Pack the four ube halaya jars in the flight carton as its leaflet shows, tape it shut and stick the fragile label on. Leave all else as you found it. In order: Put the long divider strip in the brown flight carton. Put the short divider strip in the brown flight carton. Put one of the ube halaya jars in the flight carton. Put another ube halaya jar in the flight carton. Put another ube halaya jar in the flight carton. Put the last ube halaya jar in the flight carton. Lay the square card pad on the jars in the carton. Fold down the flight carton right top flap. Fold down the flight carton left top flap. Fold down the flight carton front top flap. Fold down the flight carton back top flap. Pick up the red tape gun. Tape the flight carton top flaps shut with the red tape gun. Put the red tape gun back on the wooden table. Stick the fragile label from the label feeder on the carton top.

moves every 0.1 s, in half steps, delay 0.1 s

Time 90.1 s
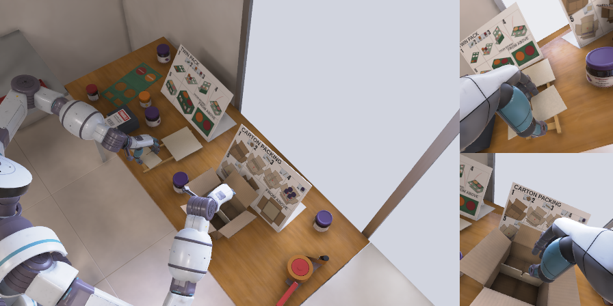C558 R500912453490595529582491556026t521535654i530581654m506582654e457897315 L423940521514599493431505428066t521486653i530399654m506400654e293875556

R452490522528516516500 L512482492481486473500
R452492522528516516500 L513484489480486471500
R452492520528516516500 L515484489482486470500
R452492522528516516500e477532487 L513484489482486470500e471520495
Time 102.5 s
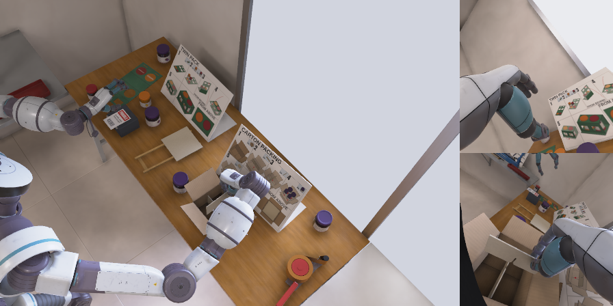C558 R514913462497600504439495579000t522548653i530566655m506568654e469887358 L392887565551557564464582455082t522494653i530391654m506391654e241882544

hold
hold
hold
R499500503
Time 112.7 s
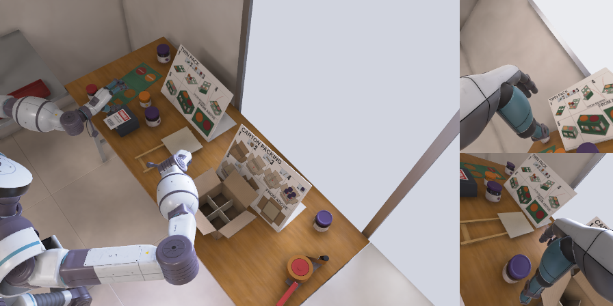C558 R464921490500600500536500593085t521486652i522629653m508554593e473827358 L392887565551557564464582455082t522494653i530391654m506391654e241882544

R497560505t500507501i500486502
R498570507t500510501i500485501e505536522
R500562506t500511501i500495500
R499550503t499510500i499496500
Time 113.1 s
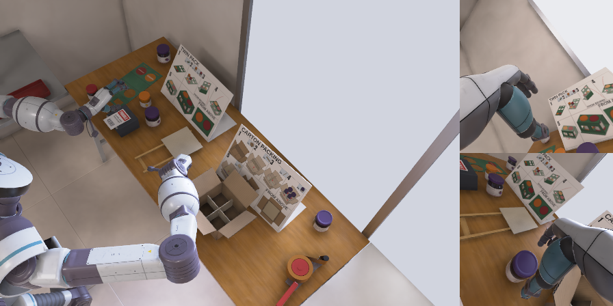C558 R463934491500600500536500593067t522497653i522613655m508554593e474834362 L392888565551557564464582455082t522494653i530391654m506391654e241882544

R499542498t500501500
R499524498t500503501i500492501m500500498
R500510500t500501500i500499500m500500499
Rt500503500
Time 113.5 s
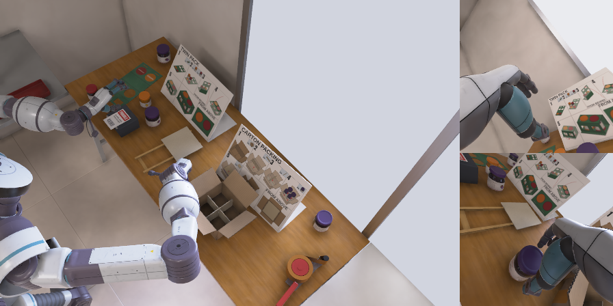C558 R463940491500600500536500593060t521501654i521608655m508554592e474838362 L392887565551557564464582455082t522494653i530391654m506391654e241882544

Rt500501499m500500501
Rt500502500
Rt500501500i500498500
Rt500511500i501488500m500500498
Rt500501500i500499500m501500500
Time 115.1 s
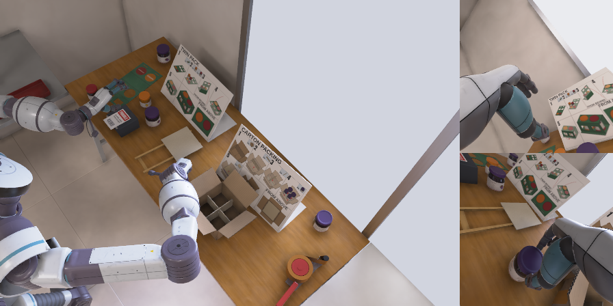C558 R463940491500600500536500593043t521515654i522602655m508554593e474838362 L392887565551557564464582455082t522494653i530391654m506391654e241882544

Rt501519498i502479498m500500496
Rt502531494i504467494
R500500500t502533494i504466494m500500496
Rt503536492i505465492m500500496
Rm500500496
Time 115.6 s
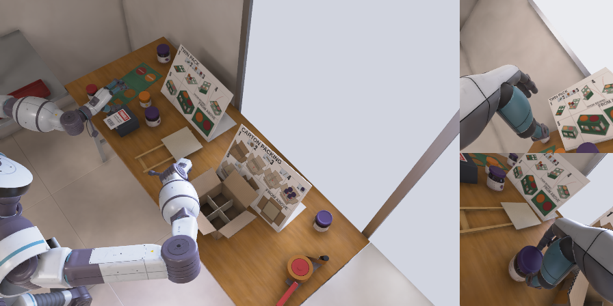C558 R463940491500600500536500593039t521517653i521599655m508554588e474838362 L392887565551557564464582455082t522494653i530391654m506391654e241882544

Rm500500496
Rm500500496
R500498500
R498476501m500500496
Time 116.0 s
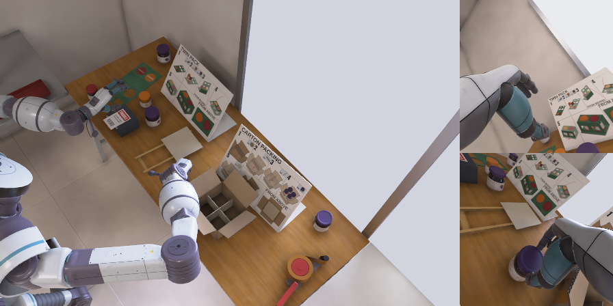C558 R463940491500600500536500593039t521518653i521599655m508554583e474838362 L392887565551557564464582455082t522494653i530391654m506391654e241882544

R497448503e496464495
R485424520500498500500e493450511
R466416538500496500500m500501498e491448530
R454416553500494500500e488452542
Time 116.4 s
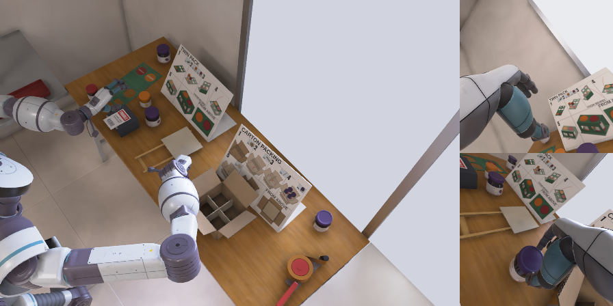C558 R461930493500600500535500594039t521518653i522599655m508554580e473830364 L392887565551557564464582455082t522494653i530391654m506391654e241882544

R452418558500494500500e486454549
R466420549500494500500e486456540
R485414537500494500500e486450521
R511414515500494500500e489458499
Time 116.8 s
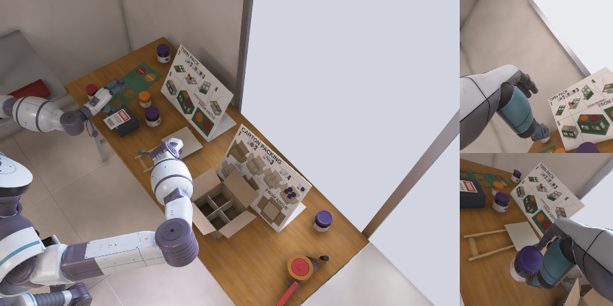C558 R453913504500600500531500595039t522518653i522599655m508556579e470821372 L392888566551557564464582455082t522494653i530391654m506391654e241882544

R532412500500494500500e493462477
R551410488500494500500e496472463
R565408479500494500500e498476454
R567414472501494502500e499484452
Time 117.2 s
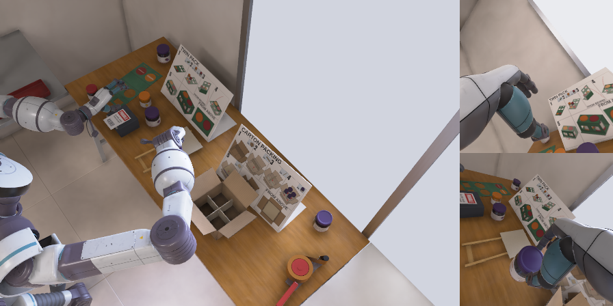C558 R461895504501600500527500596039t522518653i522599655m508556579e469814366 L392887565551557564464582455082t522494653i530391654m506391654e241882544

R567416472501494502500e498484454
R561430467500494500500
R558446464500494500500
R553474455500494500500
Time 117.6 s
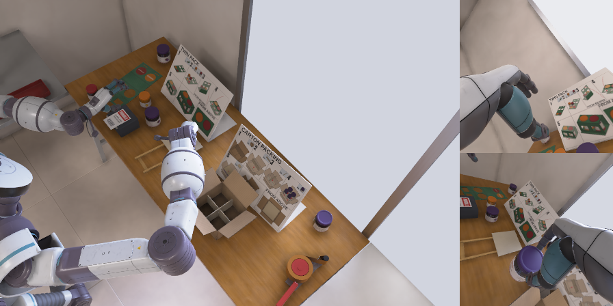C558 R474879497500600500522500598039t522518653i522599655m508556579e469813356 L392887565551557564464582455082t522494653i530391654m506391654e241882544

R548494448500494500500
R541518440e504522448
R536536436498496501500e503526444
R530556429498494501500e503536438
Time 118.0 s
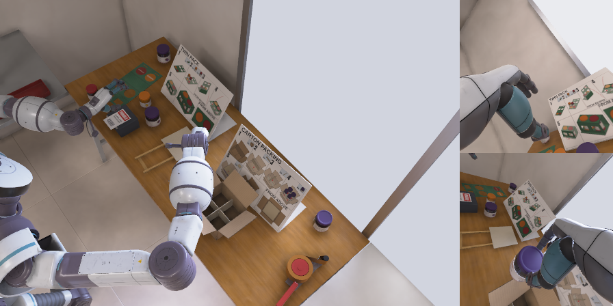C558 R484880486500600500519500598039t522518653i522599655m508556579e470818345 L392887565551557564464582455082t522494653i530391654m506391654e241882544

R526570426500494500500e502542436
R524576425500494500500e499542433
R525576422501494502500e497548434
R523578423499494503500e495546439
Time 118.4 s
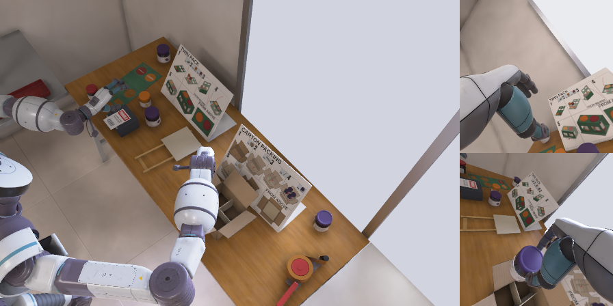C558 R489896471501600500514500599039t522518653i522599655m508556579e470828331 L392887565551557564464582455082t522494653i530391654m506391654e240882544

R524574425498494501500e493544441
R515550449e493528460
R506514479e496508482
R497504499e500500500
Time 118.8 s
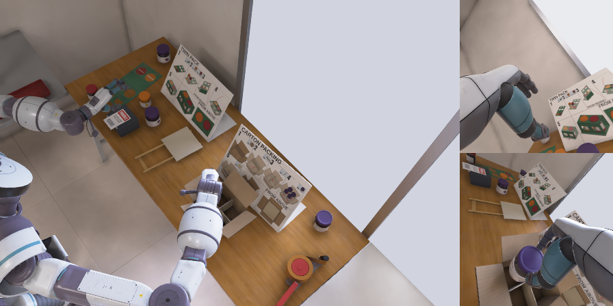C558 R494909458500600500511500599039t522518653i522599655m508556579e469834323 L392887565551557564464582455082t522494653i530391654m506391654e241882544

Re501498502
hold
hold
hold
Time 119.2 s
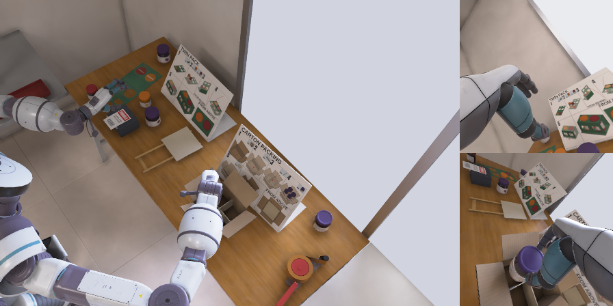C558 R493909458500600499511501599039t522518653i522599655m508556579e469834323 L392888565551557564464582455082t522494653i530391654m506391654e241882544

hold
R498494501
R498492501
hold
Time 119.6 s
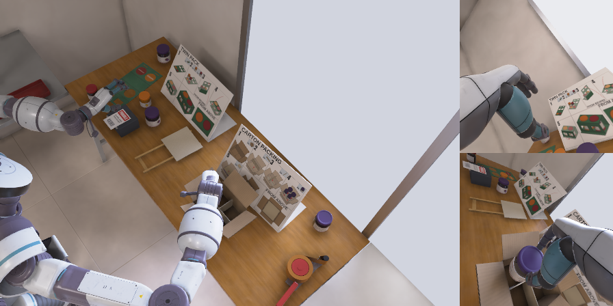C558 R493909458500600499511501599039t522518653i522599655m508556579e469834323 L392888565551557564464582455082t522494653i530391654m506391654e241882544

R499496498
hold
hold
R504506499504500507500
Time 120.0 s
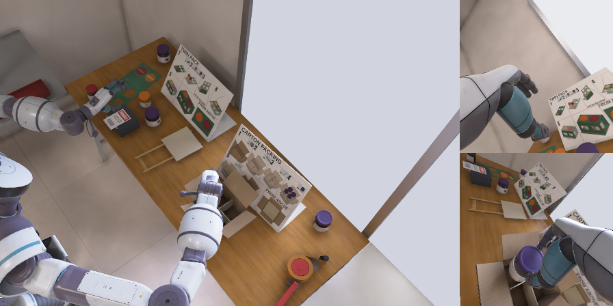C558 R493909458500600499511501599039t522518653i522599655m508556579e469834323 L392887565551557564464582455082t522494653i530391654m506391654e241882544

R508518498504500511500
R505534496503500510500
R502542499e503516503
R498548501e503510510
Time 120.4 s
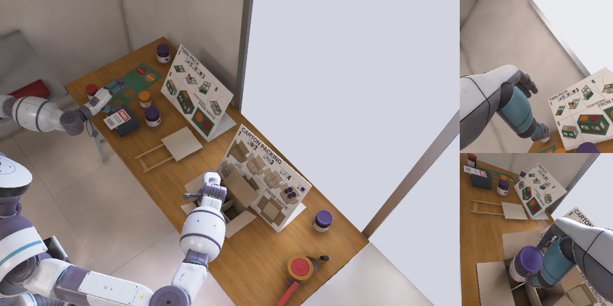C558 R494914458494600501511499599039t522518653i522599655m508556579e469838323 L392887565551557564464582455082t522494653i530391654m506391654e241882544

R496550501e504512511
R496550501e504514511
R497564497
R501558497
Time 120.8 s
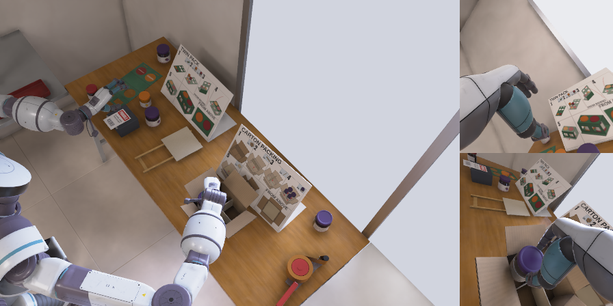C558 R493926458494600501511499599039t522518653i522599655m508556579e470842325 L392888565551557564464582455082t522494653i530391654m506391654e241882544

R500554500
R499544498
R497530499e503506510
R498512501e502498508
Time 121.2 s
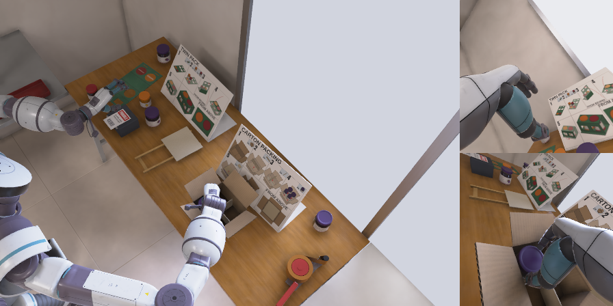C558 R494937458495600502511499599039t522518653i522599655m508556579e471845327 L392888565551557564464582455082t522494653i530391654m506391654e241882544

Re501500504
hold
hold
hold
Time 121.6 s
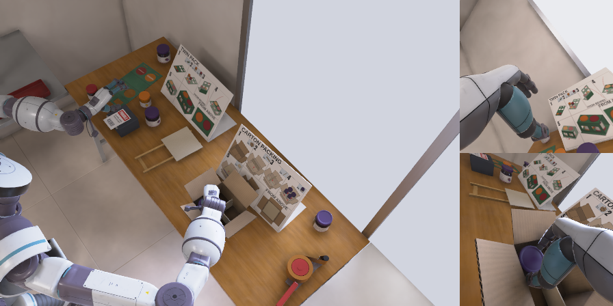C558 R494938458495600501511499599039t521518653i522599655m508556579e471845327 L392887565551557564464582455082t522494653i530391654m506391654e241882544

hold
R500502500t502530494i504469494
Rt500513499i501487499
Rt500499500i500501500
hold
Ri500501500
Rt501500500
Rt500498500i500502500
Rt500497500i500502500
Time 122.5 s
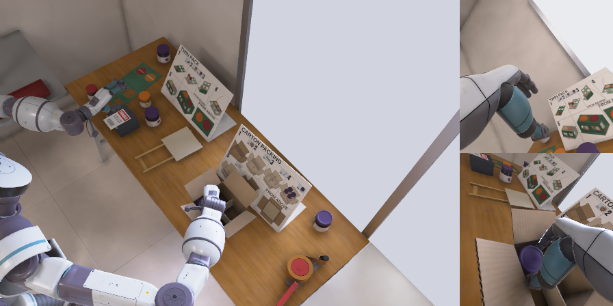C558 R494938458495600502511499599045t521513653i521603655m508556579e471846327 L392887565551557564464582455082t522494653i530391654m506391654e241882544

Ri500502500
Rm500499503
Ri500499500m500499504
Rt500499500i500498500
Lt500501501i499498501m500503500
Lt500507501i497492501m500524491
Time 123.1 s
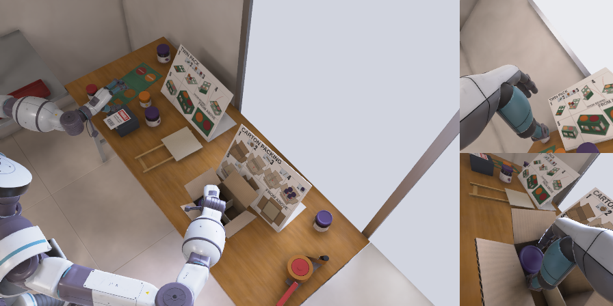C558 R494938458495600502511499599045t521513653i521602655m508554582e471846327 L392887565551557564464582455082t522494653i530391654m506391654e241882544

Rt500499500 Lt500514500i494487500m501544471
Lt500517498i493488499m502547451
Lt500513498i494488498m502530450
Rt501498500
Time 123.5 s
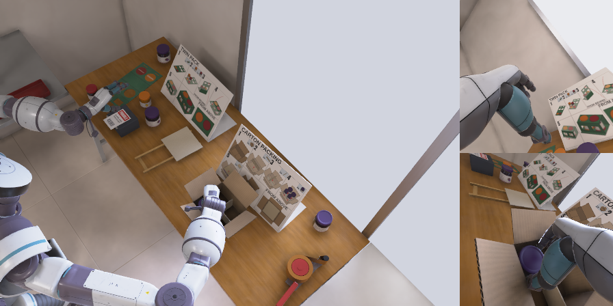C558 R494938458495600502511499599045t521512653i521602655m508555582e471846327 L392887565551557564464582455080t522509653i524376654m507440616e241882544

Lm501503486
Lt500501500
hold
Lm500500499
